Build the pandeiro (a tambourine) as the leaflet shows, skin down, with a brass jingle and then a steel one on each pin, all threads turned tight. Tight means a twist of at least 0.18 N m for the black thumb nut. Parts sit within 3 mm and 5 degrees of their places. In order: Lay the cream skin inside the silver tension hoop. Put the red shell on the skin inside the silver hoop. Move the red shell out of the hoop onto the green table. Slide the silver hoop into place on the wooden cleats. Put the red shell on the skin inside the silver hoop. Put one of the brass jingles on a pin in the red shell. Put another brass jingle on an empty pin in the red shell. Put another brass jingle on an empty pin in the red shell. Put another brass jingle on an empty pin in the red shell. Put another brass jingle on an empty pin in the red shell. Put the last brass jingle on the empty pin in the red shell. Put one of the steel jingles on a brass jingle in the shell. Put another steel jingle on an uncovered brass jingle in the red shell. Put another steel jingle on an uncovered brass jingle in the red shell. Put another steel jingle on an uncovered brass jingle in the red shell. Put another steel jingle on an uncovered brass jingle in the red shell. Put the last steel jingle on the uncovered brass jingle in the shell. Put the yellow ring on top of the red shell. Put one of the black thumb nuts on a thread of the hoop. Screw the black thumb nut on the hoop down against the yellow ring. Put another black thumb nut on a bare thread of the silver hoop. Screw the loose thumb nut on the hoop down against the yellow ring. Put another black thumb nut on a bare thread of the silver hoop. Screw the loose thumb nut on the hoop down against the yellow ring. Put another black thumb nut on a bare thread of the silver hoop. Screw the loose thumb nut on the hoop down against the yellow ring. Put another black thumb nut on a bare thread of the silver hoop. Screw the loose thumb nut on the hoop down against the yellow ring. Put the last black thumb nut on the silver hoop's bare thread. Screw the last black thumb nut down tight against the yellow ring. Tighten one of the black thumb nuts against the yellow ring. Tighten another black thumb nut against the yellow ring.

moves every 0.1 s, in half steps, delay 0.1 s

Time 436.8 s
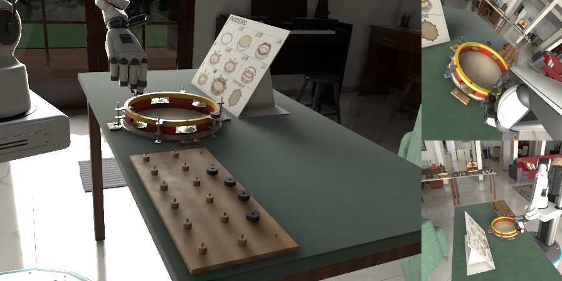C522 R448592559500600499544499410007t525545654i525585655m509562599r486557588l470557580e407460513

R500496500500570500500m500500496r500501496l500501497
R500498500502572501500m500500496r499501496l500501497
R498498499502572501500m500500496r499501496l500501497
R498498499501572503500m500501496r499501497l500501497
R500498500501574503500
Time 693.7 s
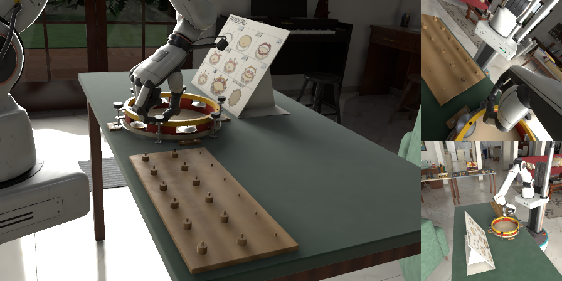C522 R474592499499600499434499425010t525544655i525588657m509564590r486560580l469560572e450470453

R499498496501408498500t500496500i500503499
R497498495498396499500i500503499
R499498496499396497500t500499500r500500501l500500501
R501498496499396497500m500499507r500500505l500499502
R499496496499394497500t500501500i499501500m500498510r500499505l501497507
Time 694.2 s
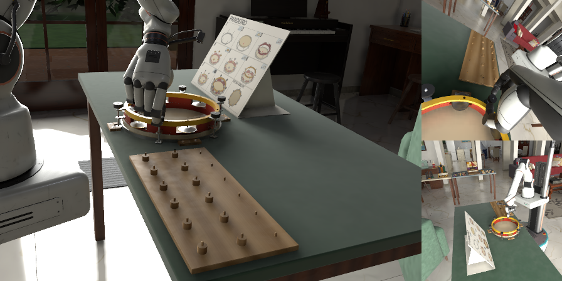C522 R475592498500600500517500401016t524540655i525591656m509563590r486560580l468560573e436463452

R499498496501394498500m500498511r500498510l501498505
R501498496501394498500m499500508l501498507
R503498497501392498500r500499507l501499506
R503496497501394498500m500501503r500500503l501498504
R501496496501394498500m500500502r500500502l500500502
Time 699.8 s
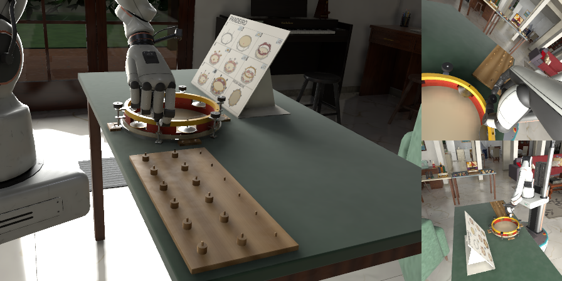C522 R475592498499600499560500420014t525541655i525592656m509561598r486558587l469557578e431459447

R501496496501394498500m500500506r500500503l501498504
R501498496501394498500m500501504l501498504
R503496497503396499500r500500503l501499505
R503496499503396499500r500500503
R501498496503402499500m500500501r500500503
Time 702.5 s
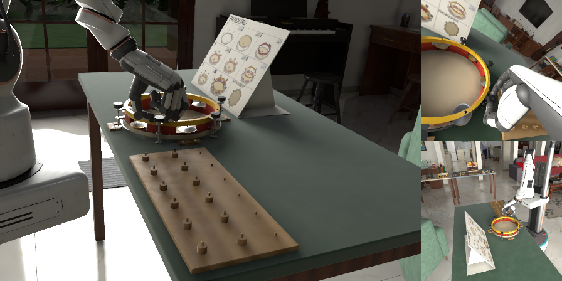C522 R475591498501600501598499483009t524544655i525586656m509561593r486558583l470558575e426450431

R496500499497598501500t501509497i501493497
R497500501497600501500m500502498r499502498l500501498
R497500501499598502500t501510497i501491497m500502498
R498500499499598502500r500502499
R500500500499600502500r500502499
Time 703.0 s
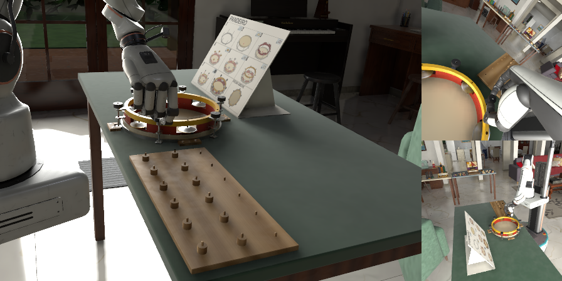C522 R474591498502600499544499410009t524545655i525586657m509564589r486560580l469559572e433461449

R499500502501602504500
R499500502501598503500
R502500501501598503500
R502500501501598503500
R502500501501600503500
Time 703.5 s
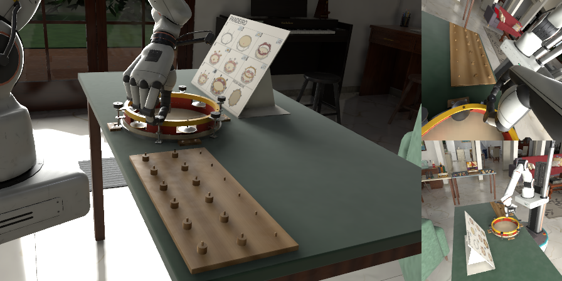C522 R474592499501600498453499412008t524545655i525586657m509564589r486561580l469559572e447470455

R502498501501578503500
R501498498503538503500
hold
R501500498502500501500t501507497i501492496
hold
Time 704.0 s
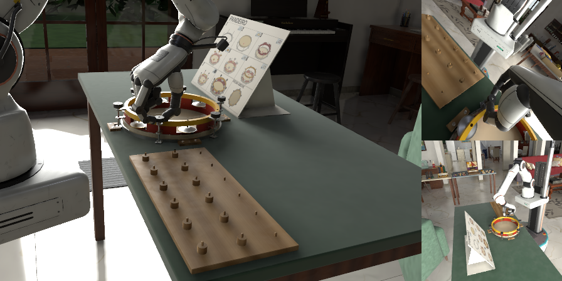C522 R474592499500600499425499434008t524545655i525586657m509564589r486561580l469559572e452470452

Rt501508496
R501498498500498500500t501504498i501496498
R501498498500494500500t500500501i500500501
R499498497500484500500t500499500i500501500
R499498496500470500500t500498500i500501500
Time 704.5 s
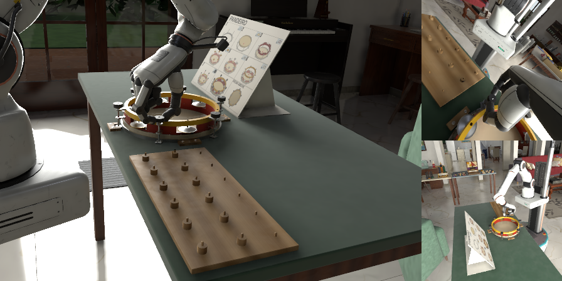C522 R474592499499600499429499430010t525544655i525588657m509564589r486561580l469559572e451470453

R499500496500446500500t500498500i500502500
R499500496501418498500t500497500i500502500
R497498495501400498500i499503500
R497496495499394497500m500498507r500497504l501498505
R499498496499394497500m500498510r500496505l500498505
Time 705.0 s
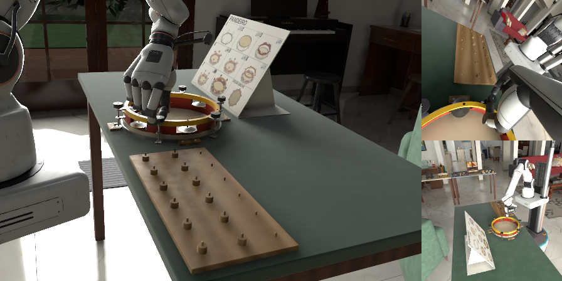C522 R474592498500600500498500400015t525541655i524591657m509563590r486560580l469559573e440466454

R501498496499394497500m500498511r500498508l501497508
R501496496499394497500m500500508r500499505
R501496496501394498500m500500506l500501504
R501496496501394498500r500500503l500500502
R501496496501396498500m500500502r500500503l500500502
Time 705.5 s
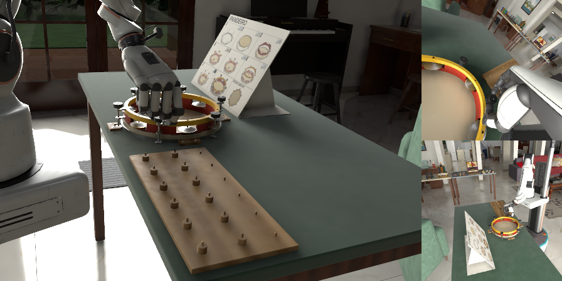C522 R475592498500600499585500447015t525541655i524592657m509562604r486557589l469557581e428454440

R503498497501396498500r500500503l501498503
R503498497503394499500m500500501r500500503l501500502
R501498498503400499500r500500503l501500502
R499496497503412499500t499501500
R501496498503422499500
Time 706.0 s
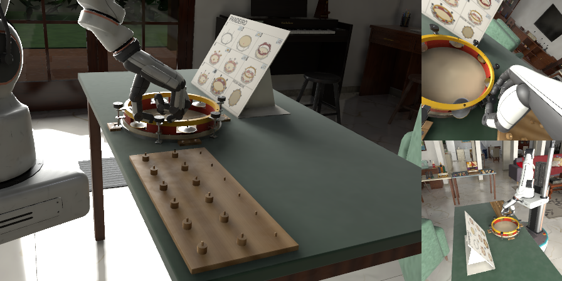C522 R476592498500600499593500538014t525541655i524592657m509561605r486557594l470556585e427446421

R499498496502450501500
R497500495502482501500
R499498497
hold
hold
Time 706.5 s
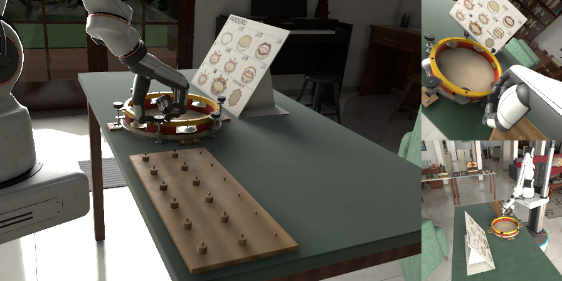C522 R475592498501600500581500558014t524541655i524592657m509561605r486557594l470556585e427445417

Rt501503500i501495500
Rt500505500i501494500
hold
Rt500499499i500499499
Rt501502498i501496497m500500498r500500498l500500498
Rt501506497i501492496m500499495r500500496l500500496
R501498498500510500500t501508497i501491496r500500496l501500496
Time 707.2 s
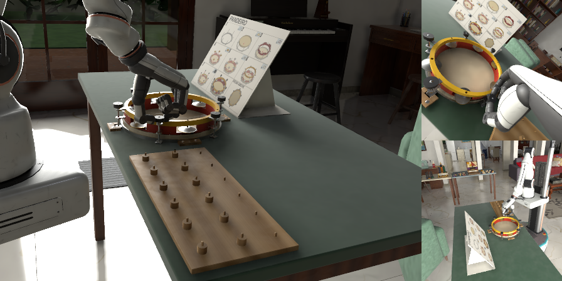C522 R476592498501600500582500558009t525544654i525587656m509561603r486557592l470556583e427445417

R501496498502540501500m500500495r500500496l501501496
R501496498502568501500t501509497i502491497m500500495r500500496l501501496
R498496499500584500500r500500496
R498496499498594499500m500500496r500501496l500501497
R496498499497596501500i501492496m500500496r500501496l500501497
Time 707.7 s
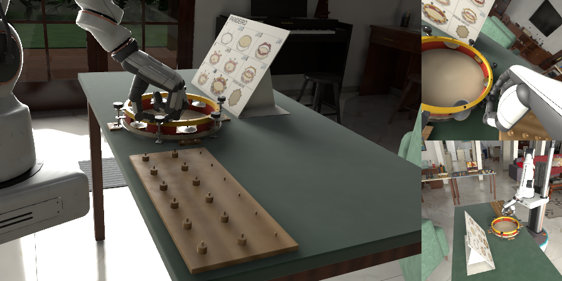C522 R476592498501600501600499498008t524544655i526586657m509561596r486557586l470557577e426448428

R496498499497600501500
R496498499497600501500m500501496r499501496l500501497
R497498501497600501500
R497498501499600502500
R499498502499598502500m500502498r500502498l500501498
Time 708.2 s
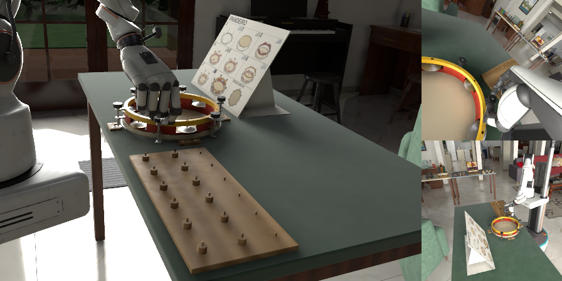C522 R474592498501600499556499417008t524544655i525586657m509562590r486559581l469559573e431459447

R499498502499598502500
R501498503499600502500
R502498501501600503500
R502498501502598501500
R502496501502598501500
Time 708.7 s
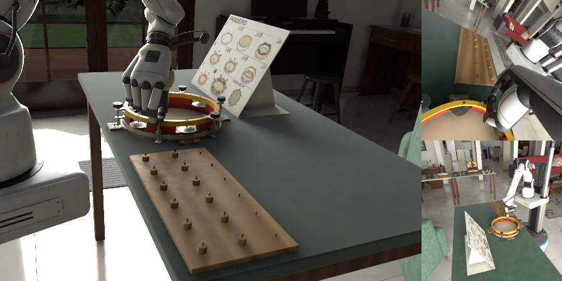C522 R474592499501600498465499406009t525545654i525586657m509564589r486560579l469560572e445469455

R504496501501596503500
R504496501503568503500
R503496499504528501500
R501496498502506501500
hold
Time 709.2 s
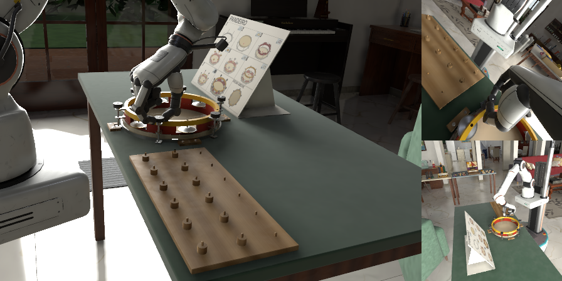C522 R474592499500600499425499434009t525545654i525586657m509564589r486560579l469560572e452470452

Rt501508497r499501500
R501496498502496501500t500503499i500496499
R501496498500492500500t500499500i500501500r500499500
R501498498500480500500r501500500
R501498498500466500500t500498499i500501499
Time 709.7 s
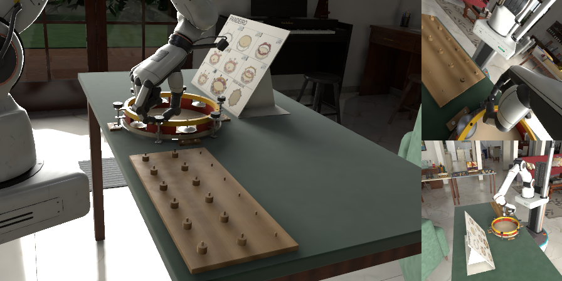C522 R474592499499600499430499428011t525544655i525588657m509564589r486560579l469560572e451470453

R499498496501442498500t500497500i500501500
R497500495501414498500t500497500i500502499
R497498495498398499500t500499500i500502499
R500498494498394499500i500503500m500499503r499499502l500499502
R502498494499394497500m500499508r499499505l501498505
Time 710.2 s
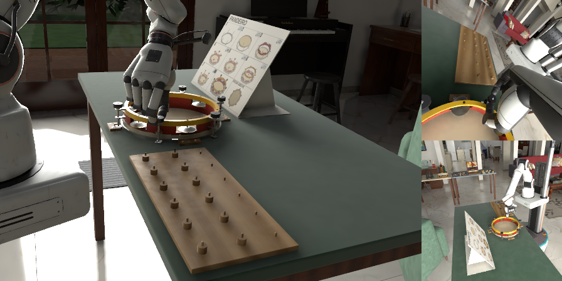C522 R474592498499600500503500400015t525541654i525591656m509564589r487560580l469559572e439466453

R502498494499394496500i500501500m500499508r499498505l501496506
R499498496499392497500m499500509r500498509l500499506
R501498496501394498500m499500508r500499506l500499503
R501496496501394498500m500499507r500500505l501500502
R501496496501394498500r500500503l501500502
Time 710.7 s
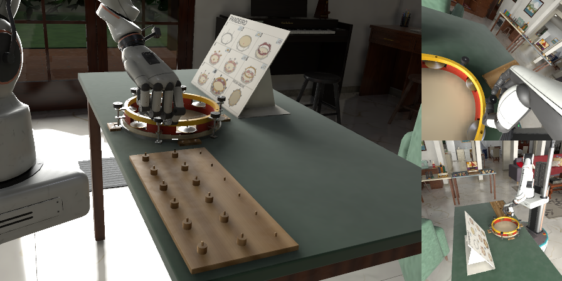C522 R475592498500600499586500450014t525541654i525592656m509562603r486558590l469556580e428454439

R503498497501394498500m500500502r500500503l501500502
R503498497503394499500r500500503l500500502
R501498496503404499500r500499502l500500502
R499498496503414499500t499501500l500500502
R499498496503426499500
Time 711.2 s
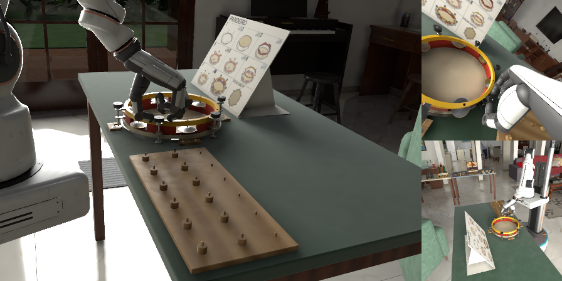C522 R476592499501600499591500541015t525541654i525592656m509562605r486557594l469556583e427446420

R498498493502456501500l501499501
Rl501499501
hold
hold
Rt500503500i500497500
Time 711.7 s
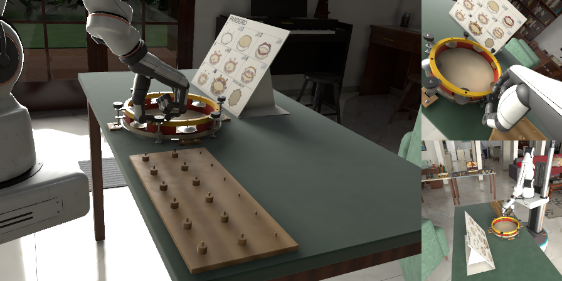C522 R476591498500600500582500558014t524541654i525592656m509562605r486557594l470555584e427445417

Rt500504500i500495500
Rt500504500
Rt500498500i500495500
Rt500499500i500499500
R500500500t501506497i501493497m500500498r500501498l500500498
Rt501514494i502487493m500500495r500500496l501500496
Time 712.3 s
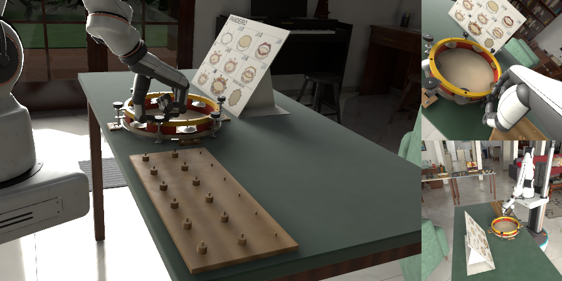C522 R476591498500600500582500558010t524543654i525587657m509562604r486557593l470555584e427445417

Rt502517493i503484492r500500496
R501498498500506500500m500500495r500500496l501501496
R500498500500536500500t502517494i503484493m500500496r500500496l501501496
R500498500500566500500m500500496r500500496
R498498499500582500500t503517493m500500496r500501496l500501497
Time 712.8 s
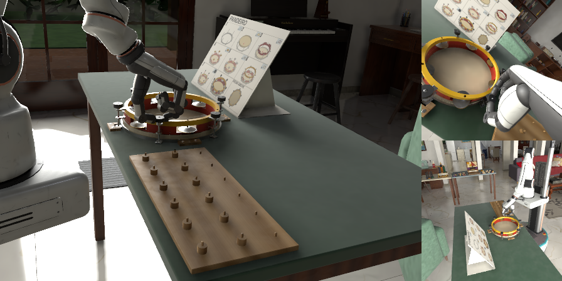C522 R476592498500600500594500535007t522545654i526585656m509562597r486557587l470557578e426446421

R499498497500594500500m500500496r500501496l500501497
R497500497498600499500m500500496r500501496l500501497
R496500499497600501500m500500496r499501496l500501497
R496500501497600501500
R496498501499600502500m500502498r499502498l500501498
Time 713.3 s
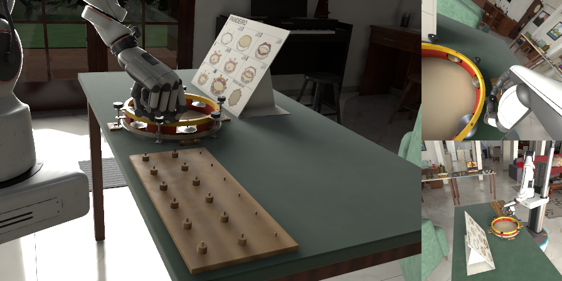C522 R475592498502600500584499446007t522545654i525585656m509562591r486558581l469558573e428454440

R497500501499600502500
R500500500499598504500
R500498500499600504500t505517493m500501499r500502499
R499500502499598502500
R499500502501600503500
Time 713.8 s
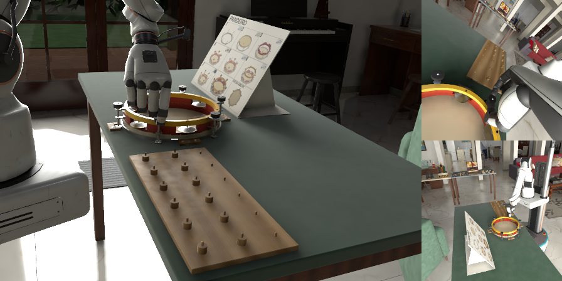C522 R474592498501600499506498400008t523546654i525585656m509564589r486560580l469559572e438466454

R501498503501600503500
R504498501501598503500
R504498501501600503500
R504498501501574503500
R503498499504534501500
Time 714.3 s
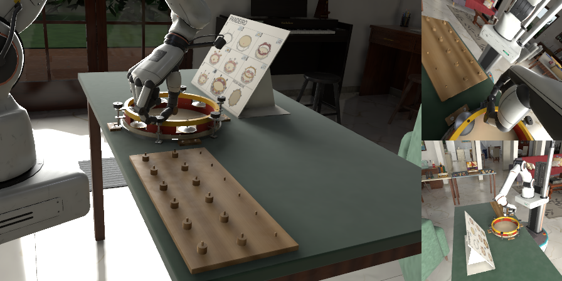C522 R474592499500600497427498432008t523546654i525585656m509565589r486561579l469559572e451470453

hold
R501498498502500501500
hold
Rt504516494i502486493l500501500
R501498498500498500500t502508497i501493497
R501498498500494500500t500499500i501500500l500499500
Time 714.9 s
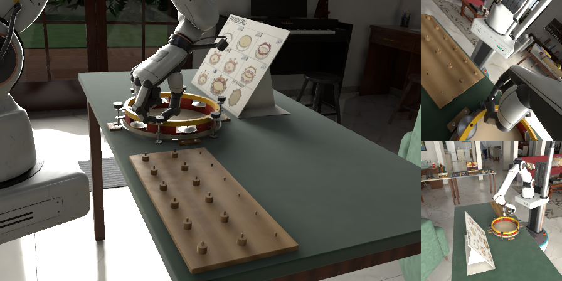C522 R474592499500600499425499434008t523546654i525585656m509565589r486561579l469559572e452470452

R501498498500492500500i500501500l500499500
R501498498500490500500t500498500i500501500
R501500496500478500500t500498500i499501500
R499500496500464500500t500497500i500502499l501500500
R497500495500444500500t500497500i500502499
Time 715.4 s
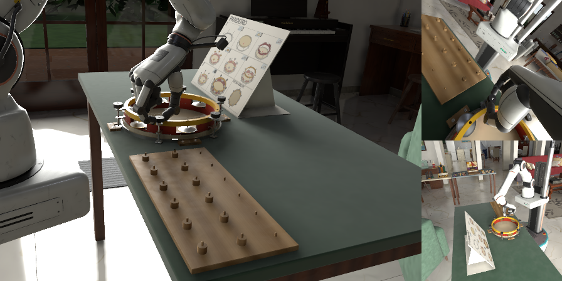C522 R474592499500600499436499423012t523543654i525589657m509565589r486561579l468559572e449470454

R499498496500422500500t500499500
R499498496500408500500i500502500m500499503r500499502l501499502
R497498495499404497500t501501500m500499508l501499504
R499498496499404497500t501500500m500499508r500497508l501498508
R499496496501404498500m500500509r500498506l501498507
